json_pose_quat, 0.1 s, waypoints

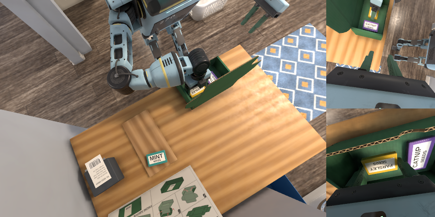R 506 -107 871, 17 1 -99, -2 100 1, 89. L 428 165 1050, 1 -50 -87, -100 -2 1, 40. Base. Camera 704 -348 1581, -26 6 -96, 49 87 -8
{"right": {"position": [0.506, -0.107, 0.871], "rotation": [0.085, -0.009, 0.996, 0.004], "gripper": 0.089}, "left": {"position": [0.428, 0.165, 1.050], "rotation": [0.183, 0.691, -0.675, 0.184], "gripper": 0.040}, "base": [0.000, 0.000, 0.000]}

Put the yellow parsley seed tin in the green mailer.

{"left": {"position": [0.428, 0.164, 1.050], "rotation": [0.181, 0.690, -0.677, 0.182]}, "base": [0.000, 0.000, -0.001]}
